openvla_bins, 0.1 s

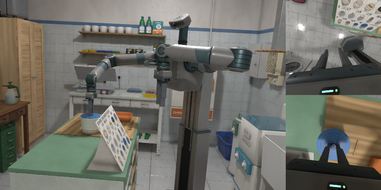R -388 139 1809, -6 98 18, 6 -18 98, 26. L 88 40 1222, -6 98 18, -28 -19 94, 44. Base. Camera 640, 5 -98 -18

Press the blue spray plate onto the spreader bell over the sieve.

128 131 128 128 128 128 0 128 128 128 128 128 128 88 128 128 128
